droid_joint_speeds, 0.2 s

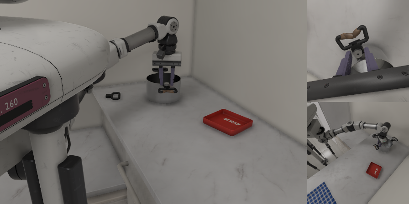R joints -17 105 84 48 83 104 133, 893 -96 109, 0 -1 -100, -24 97 -1, 30. Torso joints 443. Base. Camera -207 -430 518, 86 31 -40, 34 -94 0

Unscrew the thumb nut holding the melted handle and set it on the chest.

[0.04, -0.01, -0.02, -0.05, 0.04, 0.05, 1.75, 0.89, 0.000, 0.000, 0.000, 0.00]
